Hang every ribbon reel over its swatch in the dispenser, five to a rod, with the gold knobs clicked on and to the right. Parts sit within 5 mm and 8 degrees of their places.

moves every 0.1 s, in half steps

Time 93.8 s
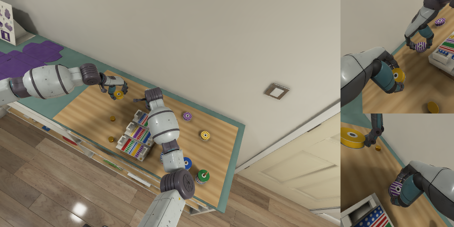C555 R491715416500600501491499600050t521522653i530592654m505592654e530682284 L440703420499600500433500426052t521478653i529406654m505405654e323642345

R536408448t501512499i500491499m501495499e556480474 Lt501482497i500510499m501506499
R543418436498504501500t500508499i499493499m501496499e563484464 L511496486500502500500m500507499
R550422431498504501500t500506499i499494499 L527490468500506500500
R553442420498504501500t501505499i499496499m500497499 L546486446501508502500t501485498i500509499
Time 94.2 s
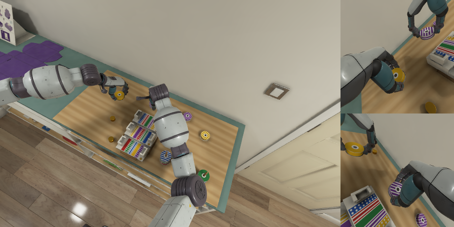C555 R498698405500600501494499600052t521520653i530592655m506592655e542679277 L442702417499600500432500427051t522477653i530406655m506405655e323642345

R560456415498504501500m500498500 L559480428501510502500t501487498i500508499m501506498
R563476407498504501500t501509500m500498500 L568476418500510500500t500488499i500507499m501505499e523498511
R566484405498504501500t501513499i500493499m501496499 L569474415500512500500t500490499i499506499e526496514
R566490404498504501500t501516498i500490499m501495499 L569476415500512500500i499505499m500504499e532496516
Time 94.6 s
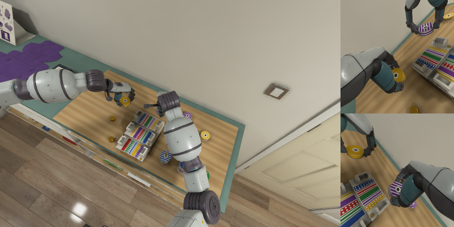C555 R510691387500600502497498600052t522520653i530592654m505592655e555681263 L455698402499600501427500432051t521478653i530407655m506405655e327642347

R566494404496504500500t500514498i499491499 L571478414498512501500t500491499i499504499e537502518
R566492405497504499500t500512498i499492499 L571478414498512501500e541502518
R566492405498504501500t500510499i499493499m500496499 L571482414498512501500e546504518
R566494404498504501500t500508499i500494499 L570484413499512498500t501489499i500505500e548506518
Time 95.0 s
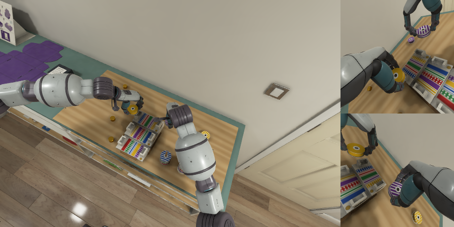C555 R523690368501600502499498600052t521520653i530592655m506592655e566681245 L469694385499600501422499438052t521478653i530406654m506405654e335642351

R566492404498504501500t500507499i500495499m500497499 L572486412499512498500e553506520
R564492404498504501500 L570486413500512500500i500506499e559506519
R564492404498504501500 L571486414498512501500t500490498e566506518
R566490405498506501500t501510499i499495499 L571486414498512501500t500492499i500505499e567506517
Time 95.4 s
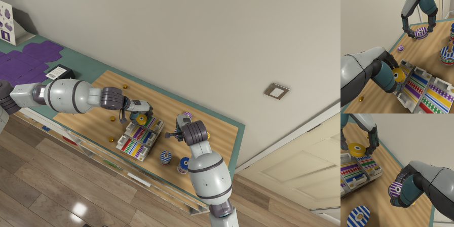C555 R534688351500600502502498600052t521519653i531592654m505592654e575679225 L481691370499600501417500444051t522477654i530406655m506405655e347643355

R566494405t501513499i499493499m500496499 L571490414498512501500e572506517
R566494405498504501500 L572488412500512500500t500489499i500506500e576506516
R566490405498504501500 L572484414500512500500t500487498m500505499e579504514
R564492404498506501500t501511499m501496499 L570486413500512500500e582504511
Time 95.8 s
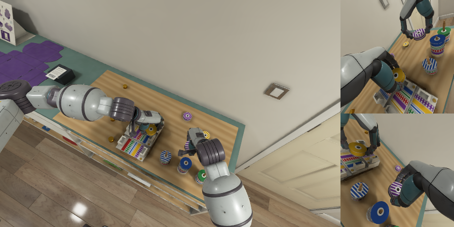C555 R547687332500600501505499600052t521520653i530592654m505592654e583672202 L496689353499600501413500451051t522477654i530406655m506405654e362645358

R564492404t500510499i500494499 L570488413500512500500t500490498i499506499e585504507
R563494407498504501500t500509499m501497499 L571492414500512500500t500492499i499505499e586504504
R564498409500504500500e519400374 L569496415499512498500t500493499i499504499m501504499e587506502
R554506422500504500500 L558504429500510500500t500492499
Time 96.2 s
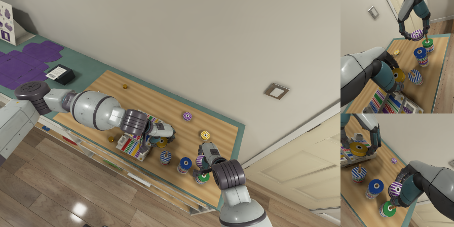C555 R560685313500600501508499600052t521520653i531592654m506592654e587657176 L510686336499600501409500458051t521478653i530406655m505405654e379645359

R543506440500504500500 L543508445500508500500t500490499i500505499
R522504468 L526506470t501488498i500506499m500505499
R508504488 Lt501487498i500507499
R500502500498500501500
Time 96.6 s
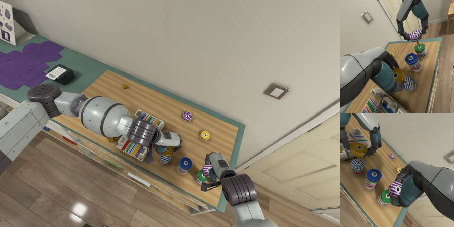C555 R567686303500600501510499599052t521520653i531592654m506592654e588644165 L518688326499600501407500462051t521477653i530406654m506405654e388647358

hold
hold
R502512499 L501510497
R501524502 L499524498
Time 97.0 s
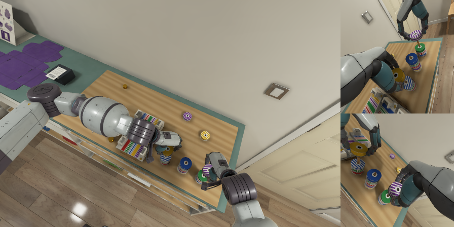C555 R567686303500600500510500599052t521520653i531592654m506592654e588644165 L518688326499600501407500462051t521477653i530406654m506405654e387647358

R501536502 L500536500t500489499
R501538502 L499540503
R501550502 L500550500e494524492
R500560500 L500560500e492528493
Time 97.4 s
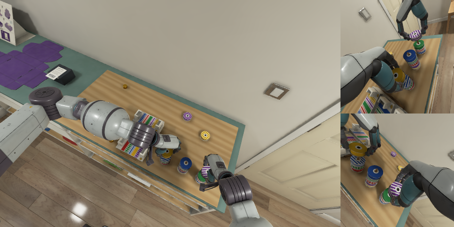C555 R567695303500600500510500599052t521520653i531592654m506592654e587647165 L518697326499600501407499462051t521477653i530406654m506405654e386652357

R500558500 L500558500i500506500e494528492
R499548498 L500550500t501490499i500505500e494526492
R500524500 L500524500
R500510500 Lt500492499i499504499m501504499
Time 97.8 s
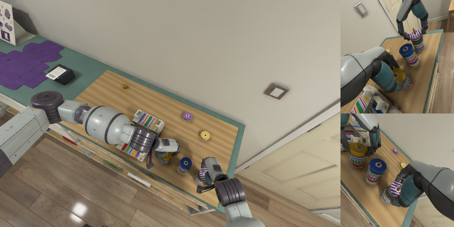C555 R567704303500600500510500599052t521520653i531592654m506592654e586650164 L518705326499600501407500462051t521477654i530406655m506405654e385656356

Lt500493499
Rt501510499i499494499 Lt500494499i499503499
Lt500493499
R500502500t501505500i499497500m500498500 Lt500496500i500502500m500502500
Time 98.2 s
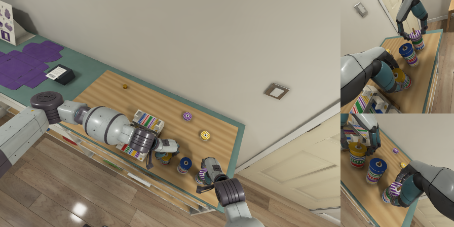C555 R567704303500600500510500599052t521520653i530592654m506592654e586651164 L518706326499600501407500462052t521478653i529406654m506405654e385657355

R500504500t499500500i501500500m500499500 L500504500t500499500i500500501m500499500
Rt500499500m500501500 Lt500501500i500499500
Ri500501500 Lm500499500
R500492500t500499500m500502500 L501490502t500501500i500499500m500499500
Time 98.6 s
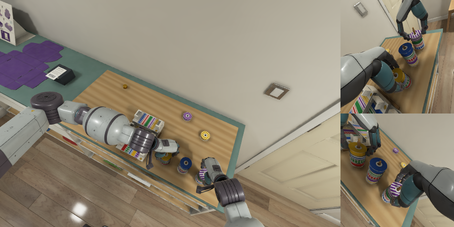C555 R567705303500600500510500599054t521518653i531593655m506593655e586651164 L518706326499600501407500462054t521479654i530405655m506404655e385657355

R500474500t500499500i499502500m500502500 L501472502t500501500i500498500m500498500
R500446500t500495500i500506500m500506500 L501446502t500505500i500495500m500495500
R501418502t500493500i500509500m500509500 L502420504t500508500i500492500m500492500e509456514
R502410510i500509500m500509500 L507416515500498500500t500508500i500492500m500493500e513450514
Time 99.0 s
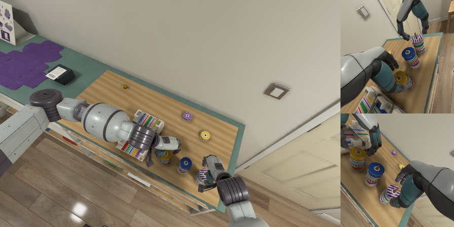C555 R567696303500600500510500599064t521514653i530599655m506599655e587647165 L518697326500600501407500462064t521484654i530400655m506399655e386652357

R505422524t500497500 L515430533500494500500i500495500m500496500e514456511
R510452546500502500500 L528462555498492501500e516474506
R517480576 L540492581500490500500e521488502
R522508596 L548518599500488500500e524500500
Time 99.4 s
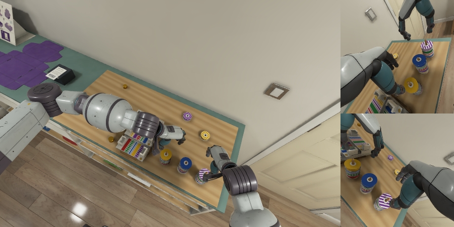C555 R569684309500600501511499599073t521511653i530604655m505604655e588655175 L521687334499600500409499459073t521488654i530395655m506395655e389646358

R523528606500502500500 L550534604500486500500e529508496
R523542606499504498500 L548540603500486500500e532512494
R524548604501504497500 L547538602502486499500e533512491
R522558600501504497500 L546542600501486497500e538514491
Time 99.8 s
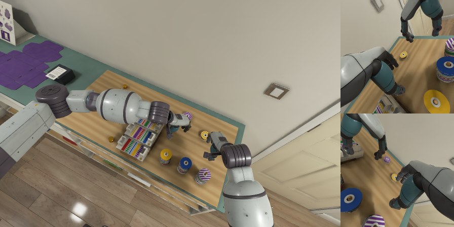C555 R573690330500600500513500599073t521511653i530604655m505605655e584669198 L531694354498600500413498450073t521489654i530395655m506395655e396647357

R524560599502504499500 L549544601503486497500e543514489
R522562600502504499500 L549544601504486498500e549512486
R524562599 L550544603504486498500e555512486
R522566596503504497500 L548542603502486499500e560510483
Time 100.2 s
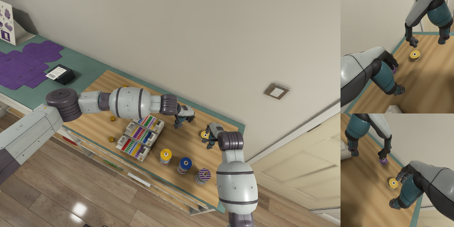C555 R578702353499600500515500599073t521511653i530604655m505605655e579677217 L542703377499600500419499441073t521489654i530395655m506395655e406649355

R522570591 L547546602502486499500e566510481
R518564578 L548544599504486498500e572506475
R513562551502502499500 L546550595504486498500e578508468
R510548526 L539554579504488498500e573512466
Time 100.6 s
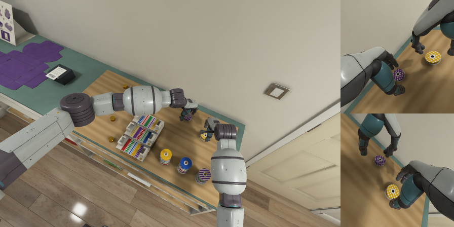C555 R582714367500600500516500599073t521511653i530604655m505605655e572681231 L550711395498600499424498435073t521489654i530395655m506395655e421651350

L527552554504492498500e556514470
R502508499 L515542528504496498500e533514480
L505522511
hold
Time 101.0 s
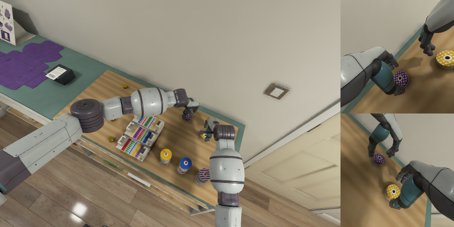C555 R583718369500600501517499599073t521511653i530604655m505605655e571682231 L555720404498600500427499431073t521489654i530395655m506395655e430653345

hold
hold
R502502499
hold
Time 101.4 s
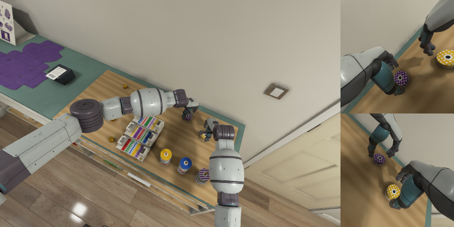C555 R582718369500600501517499599073t521511653i530604655m505605655e571682231 L554720405499600500427499431073t521489654i530395655m506395655e429653346

R502500499 L503500501
R502500499
hold
hold
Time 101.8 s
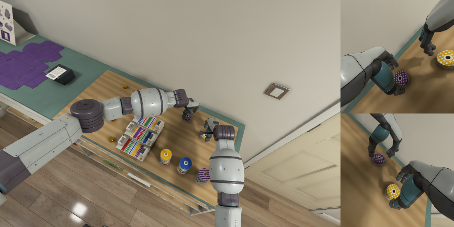C555 R583718369500600501517499599073t521511653i530604655m505605655e572682231 L555721405499600500427499431073t521489654i530395655m506395655e430653345

hold
R500520500t500505500i499496500m500496500 L500522500t500497500i500503500m500504500
R500540500t500508500i499493500m500493500 L500540500t500493500i500507500m500507500
R500546500t500511500i500490500m500490500 L499548498t500490500i500510500m500510500
R501532502t500505500i500497500m500498500 L500530500t500491500i500505500m500505500
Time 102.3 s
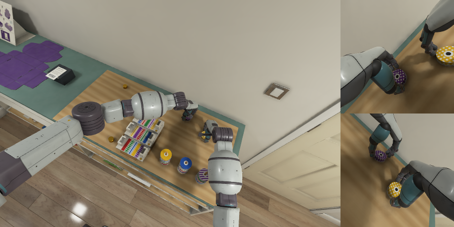C555 R583724369500600501517499599060t521518653i530598655m506598655e570684230 L555727404499600500427499431061t521483654i530402655m506402655e431656344

R501514502t502521496i500487498m500493498 L500514500t500497500i500505500m500505500
Rt500498500i500499500m500498500 Lt500502500i500501500m500501500
Rt501506499i500494499 Lt501484497i500513498m500507498
R500496500t502523496i500482497m500494499 L500498500t503465491i500522495m500511497
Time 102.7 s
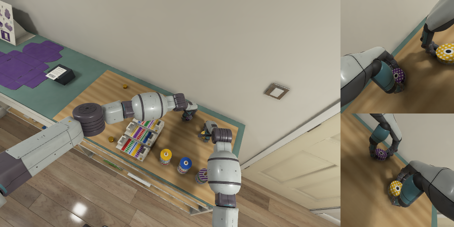C555 R583726369500600501517499599053t521521653i530596655m506594654e570685230 L555728405499600500427499431056t521481654i530405655m506405655e431657343

R499482498t504540489i500473494m501488497 L499480498t504458487i500526493m500513496
R499460494t503535491i499476495m501490497 L497458495t503466491i499522495m500511497
R496438482t503531493m501490498 L491436480500502500500t502471494i499521496m501512498
R490426465t503524495i499480497m500492498 L480430461500504500500t501478496i498516497m501510498e453472531
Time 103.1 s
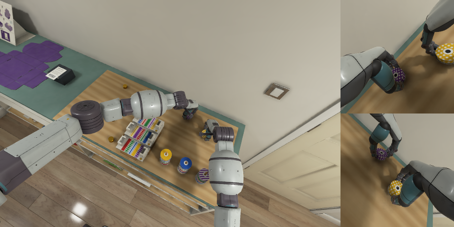C555 R583719368500600501517499599049t521524653i530595654m506593654e572683229 L554721403499600501427500432049t522476653i531407654m505406654e428654346

R486428440500498500500t502519497i499484498m500494499 L468434435500508500500t500485497i499512498m501508499e433478536
R482432422t502514498i499488499m500496500 L460440417498512501500t500489498i499508499m501506499e423484533
R482440409498496501500t502510499i499491499m500498500 L454452405498514501500t500492499i499506499m501505499e423494529
R481442407t502508499i500493499m500499500 L455454402498514501500t500494499i499504499m501504499e429492524
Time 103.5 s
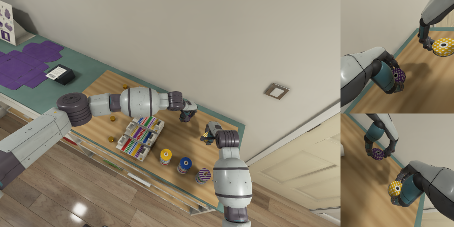C555 R579706354501600501515498599051t521522653i530595655m505592655e577679217 L547709388499600502423501437051t521478653i531407654m505406655e413651352

R481444405t501506499i500494499 L455456402498514501500t500494500i499504500e437490520
R479446406499498503500t501505499i500495499m500500499 L455456402496514502500e444490517
R479446406499496503500t500504500 L452456401496514502500t501489499i499506499e448488515
R479444406498496501500t501507499i499494499 L452454401496514502500t501488498m501504499e453486513
